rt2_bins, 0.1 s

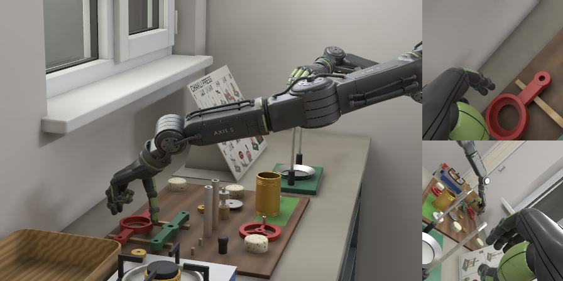R 548 -78 207, 11 58 -81, -15 81 56, 30, tips 15 25 124, 21 69 126, 4 69 125, -12 70 122, -28 72 109. L 561 628 58, 0 0 -100, -100 -9 0, 86, tips 15 4 125, 23 -97 126, 6 -97 126, -10 -40 66, -22 -39 59. Base. Camera -394 1657 588, 57 -78 -25, -80 -60 2

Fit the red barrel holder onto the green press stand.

0 128 128 128 128 128 128 175 128 128 128 128 128 128 128 128 128 128 128 128 128 128 128 128 127 123 128 128 128 27 128 128 128 128 128 128 128 128 128 128 128 128 128 128 128 128 128 128
